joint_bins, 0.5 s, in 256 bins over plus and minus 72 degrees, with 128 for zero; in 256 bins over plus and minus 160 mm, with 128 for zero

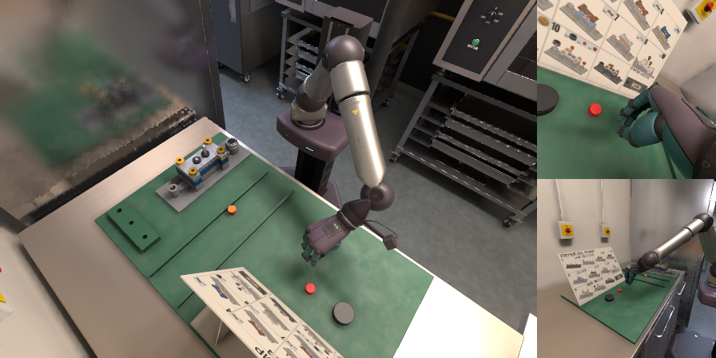R joints -46 38 8 83 -62 61 106, 533 362 82, 19 -7 -98, 91 -36 21, 2, tips 15 36 124, 24 53 126, 6 53 125, -10 40 66, -21 39 59. Torso joints 594. Base. Camera 849 449 817, -47 -38 -79, -65 76 2

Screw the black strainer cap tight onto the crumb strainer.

131 150 138 85 142 133 94 187 128 108 128 127 150 128 128 147 128 128 128 128 128 128 128 128 128 128 128
